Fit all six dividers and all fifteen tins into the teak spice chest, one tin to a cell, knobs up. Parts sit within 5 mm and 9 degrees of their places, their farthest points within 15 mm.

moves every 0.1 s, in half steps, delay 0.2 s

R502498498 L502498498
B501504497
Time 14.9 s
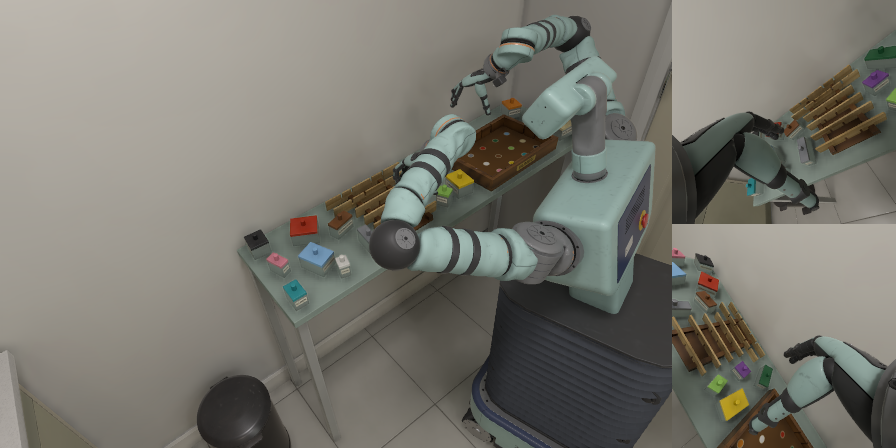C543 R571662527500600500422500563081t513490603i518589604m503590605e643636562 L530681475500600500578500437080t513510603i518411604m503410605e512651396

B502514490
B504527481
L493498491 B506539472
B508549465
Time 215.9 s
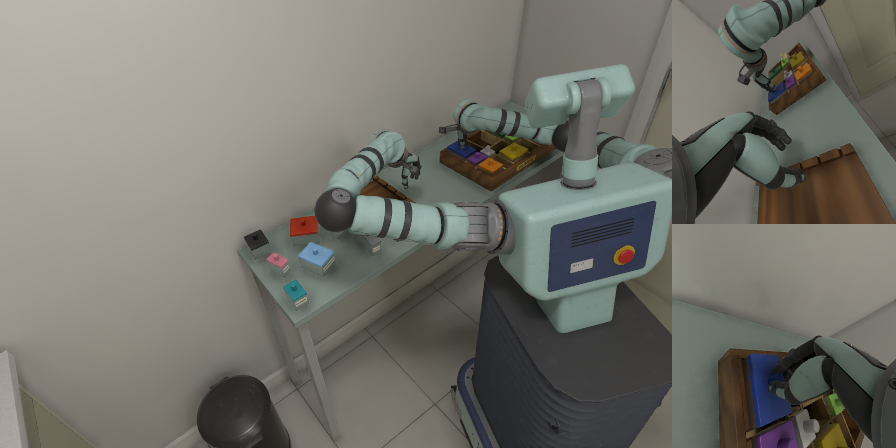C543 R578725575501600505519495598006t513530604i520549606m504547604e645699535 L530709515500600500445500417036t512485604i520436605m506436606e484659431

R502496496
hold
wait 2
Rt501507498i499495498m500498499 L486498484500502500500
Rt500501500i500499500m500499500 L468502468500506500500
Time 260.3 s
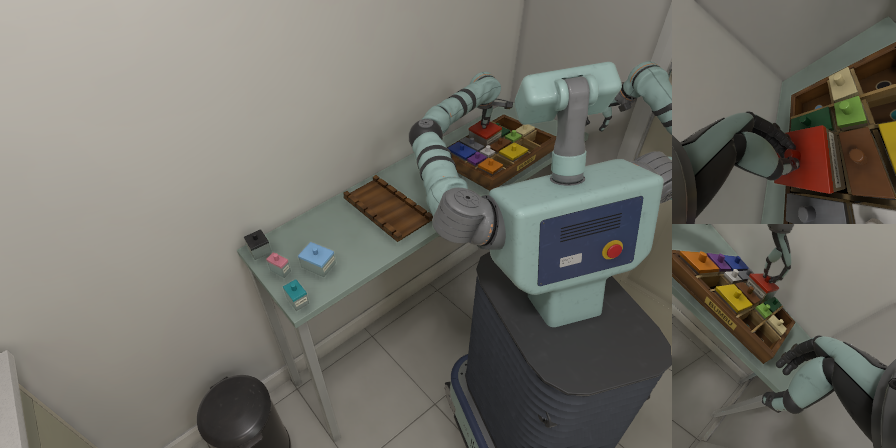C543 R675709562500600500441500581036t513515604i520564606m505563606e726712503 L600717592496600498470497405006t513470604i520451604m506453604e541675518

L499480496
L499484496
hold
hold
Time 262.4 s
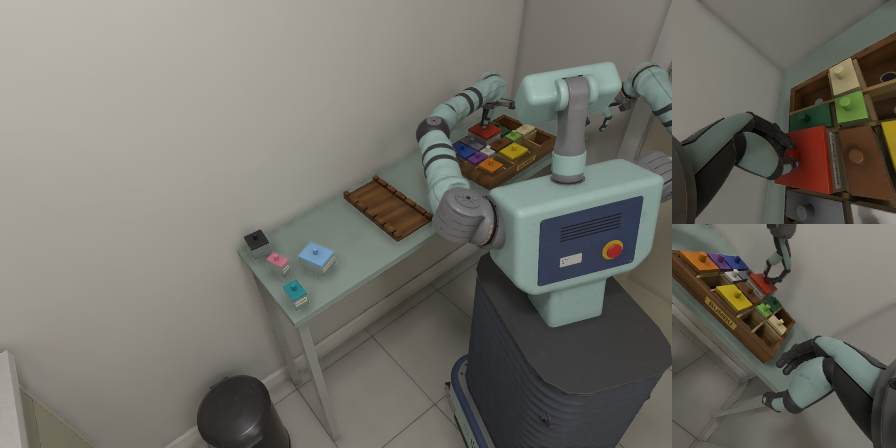C543 R675709562500600500441500581036t513515604i520564606m505563606e727712503 L600719592489599495475493403006t513470604i520451604m506453604e545675519

L499506496
L499506496
L499506496
L498508498500498500500
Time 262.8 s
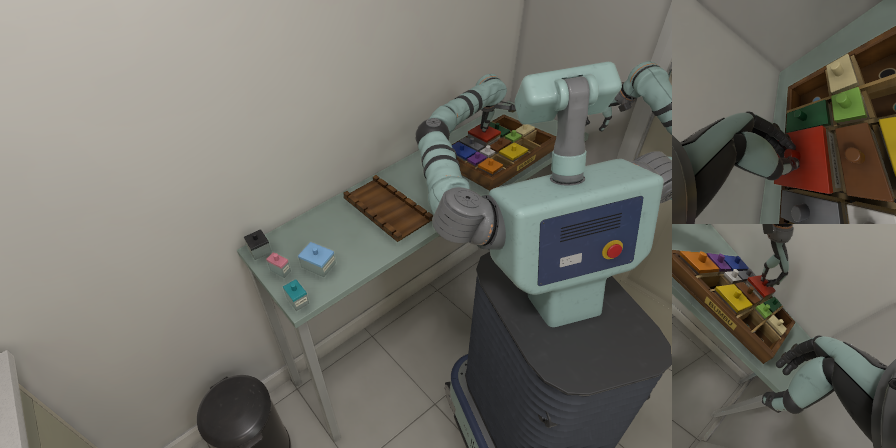C543 R675709562500600500441500581036t513515604i520564606m505563606e727712503 L600722592489599496475493403006t513470604i520450604m505453604e545677519

L498508498
L499508496
L499508496
L499506496
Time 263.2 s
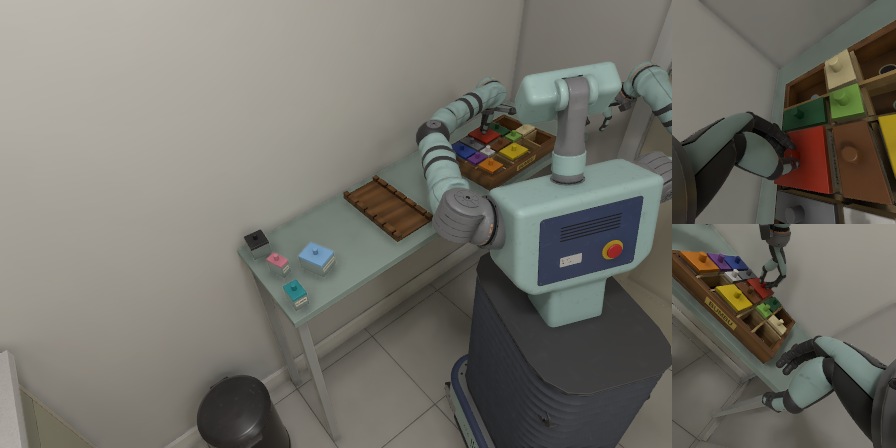C543 R675709562500600500441500581036t513515604i520564606m505563606e726712503 L600724592489599495476493403006t513470604i520450604m505453604e545678519

hold
hold
L498498498t502488496i498508497m500504498
Lt501496499i499503499m500501499
Lt500501500i500499500m500499500
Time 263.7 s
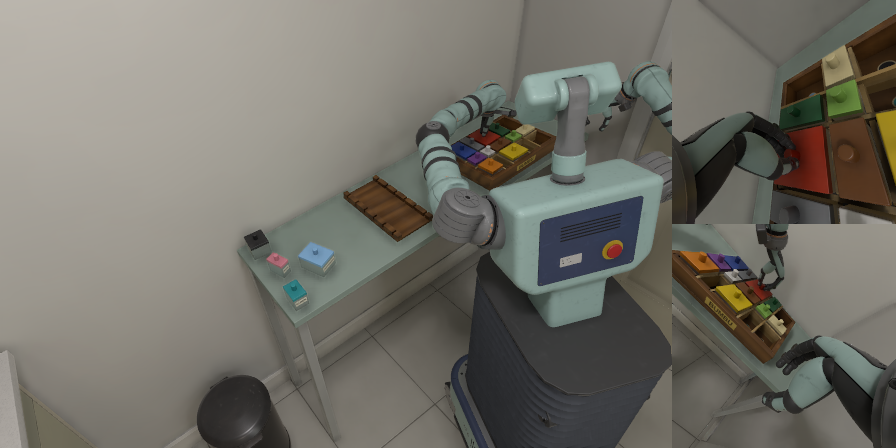C543 R675709562500600500441500581036t513515604i520564606m505563606e726712503 L600726592489599495476493403006t513470604i520450605m505453604e545679519

Lt500501500i500499500m500498500
Lt500502500i500498500m500498500
L499496496t500502500i500498500m500497500
Lt500506500i500494500m500493500
Lt500511500i500488501m500488501
Lt500511500m500488501
Li500494500
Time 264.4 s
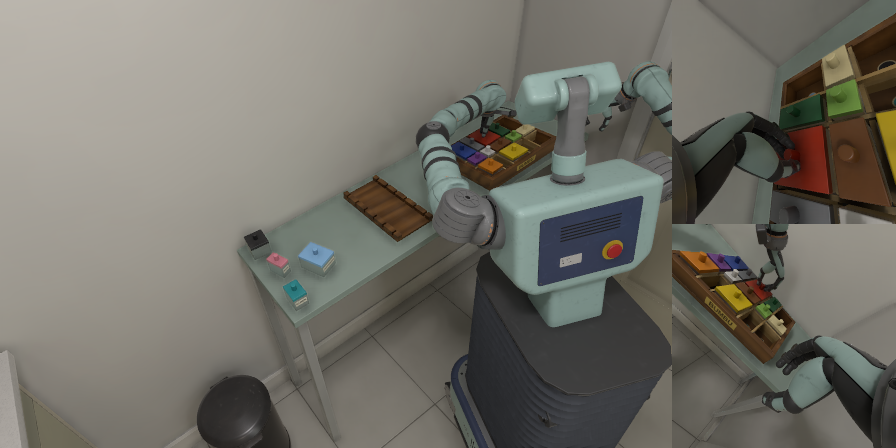C543 R675709562500600500441500581036t513515604i520564606m505563606e726712503 L600726592489599495476493403017t512475604i520445605m505447604e545679519

hold
hold
hold
hold
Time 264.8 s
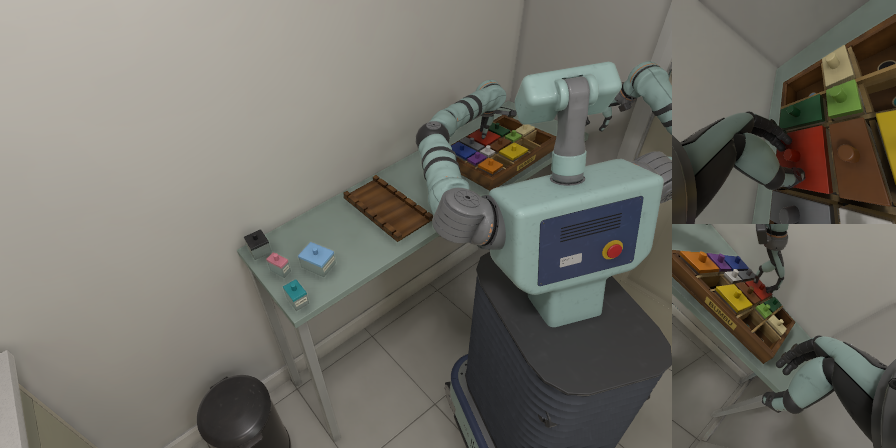C543 R675709562500600500441500581036t513515604i520564606m505563606e726712503 L600726592489599495476493403035t512485604i520437605m505437605e545679519

L498490498
L497474496
L491460491
L465458473500498498500
L435466453500496498500e415474485
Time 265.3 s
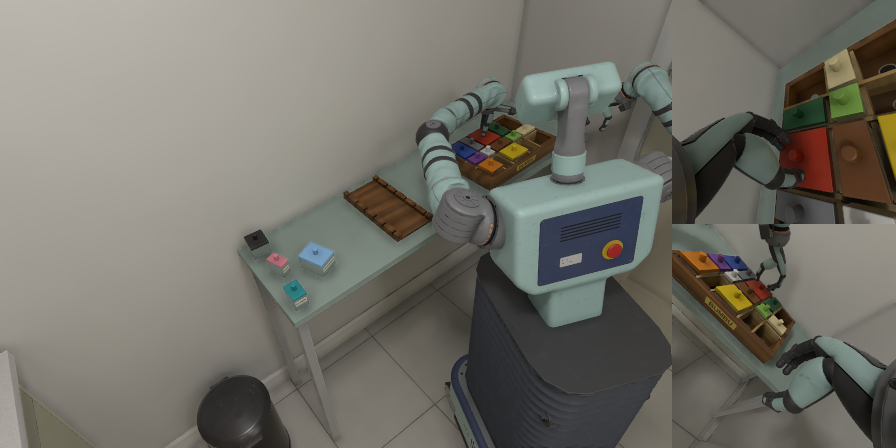C543 R675709562500600500441500581036t513515604i520564606m505563606e726712503 L599721592489599495476493403035t512485604i520437605m505437605e544676519

L417480441500496498500e400476477
L409490436498496500500
L410498434496494499500
L410498434496494498500
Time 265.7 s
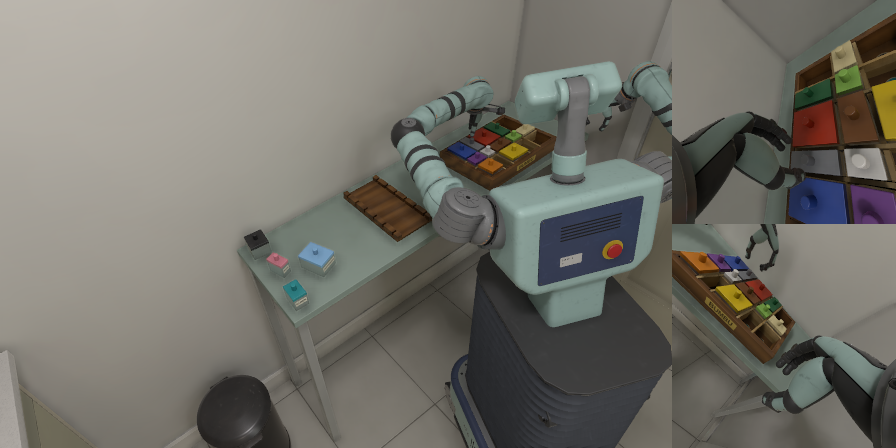C543 R674709562500600500441500581036t513515604i520564606m505563606e726713503 L583717580490599496479494403035t512485604i520437605m505437605e523671513

L410498434496494498500
L410500434496494499500
L410500434496494499500
L409500436
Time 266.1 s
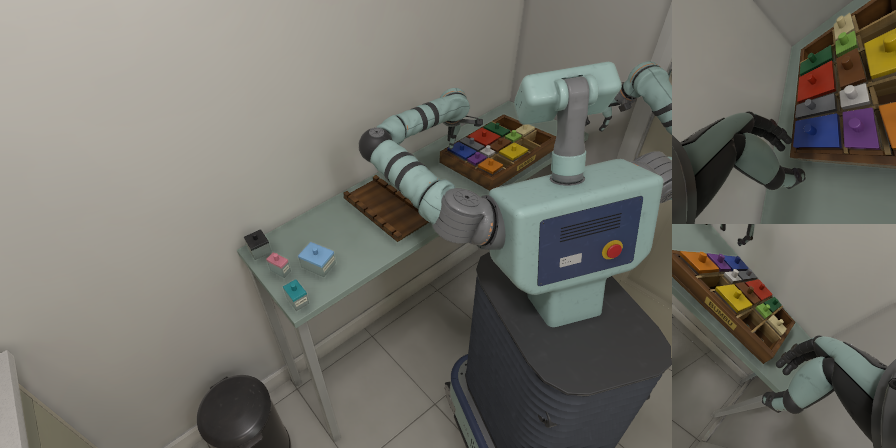C543 R675709562500600500441500581036t513515604i520564606m505563606e726713503 L564717566492599495483493402035t512485604i520437605m505437605e502669501

L409500436498496500500
L410500434498494500500
L408500434496494499500
L407500436496494498500
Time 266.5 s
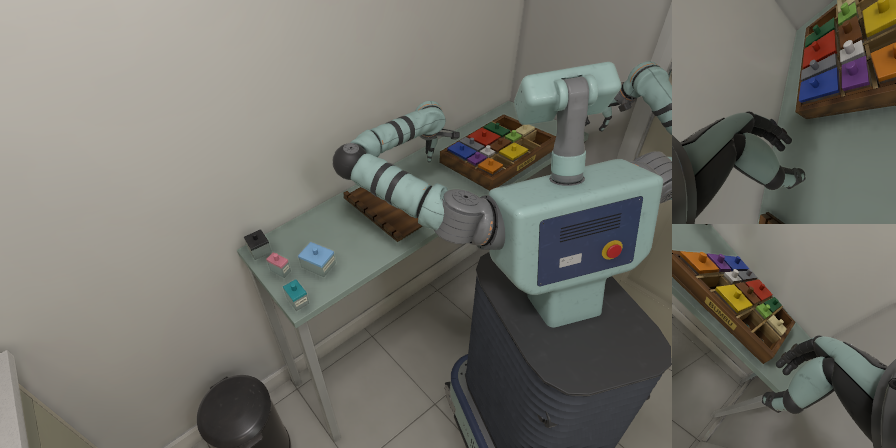C543 R675709562500600500441500581036t513515604i520564606m505563606e726713503 L544717552493600494486493401035t512485604i520437605m505437605e487668483

L409500436498494498500
L410500434498494500500
L410500434498494500500
L411500436498494500500
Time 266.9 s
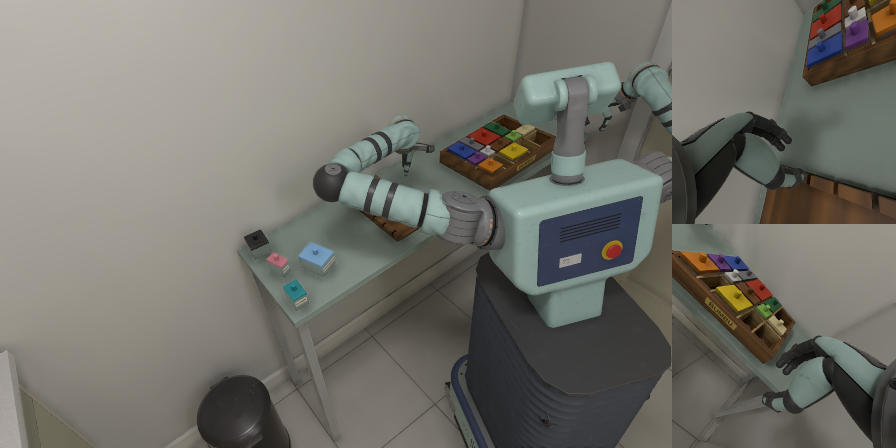C543 R674709562500600500441500581036t513515604i520564606m505563606e726713503 L524718537494600492491492401035t512485604i520437605m505437605e478666459

L411500436498494500500
L411500436496496498500
L411500436496496498500
L413500436498494500500
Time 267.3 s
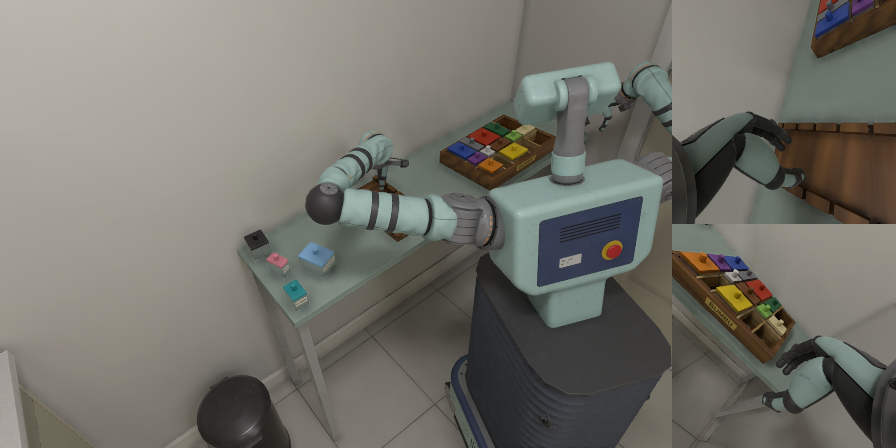C543 R674709562500600500441500581036t513515604i520564606m505563606e726713503 L504718523496600491494491401035t512485604i520437605m505437605e478660436

L413498436500494500500
L411498436498494500500e522488438
L411500436498496500500e519496448
L413500438498496500500e517498458
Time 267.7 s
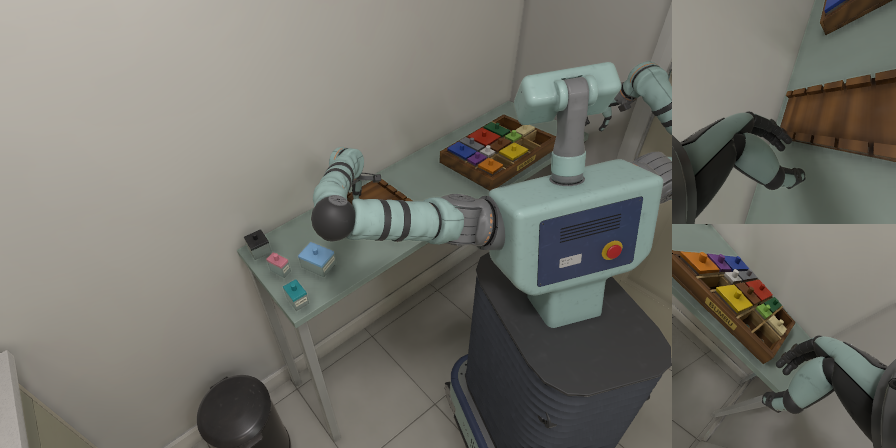C543 R674709562500600500441500581036t513515604i520564606m505563606e726713503 L485719509497599490499490400035t512485604i520437605m505437605e484655418

L413500436498494500500
L411500436498494500500
L411498436498496500500
L413498436498496500500
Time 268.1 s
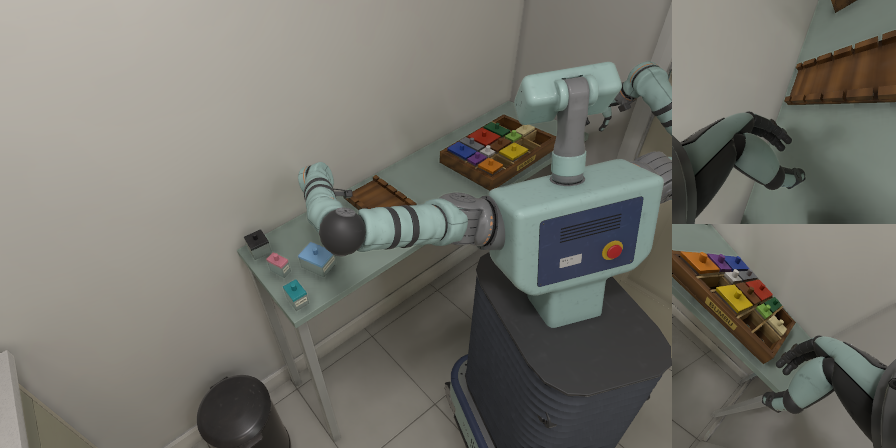C543 R674709562500600500441500581036t513515604i520564606m505563606e726713503 L465719495499599490503490401035t512485604i520437605m505437605e488655409

L413498436498494500500
L413500438498494500500
L419500441500496500500e492518501
L425502444500496500500e489518507
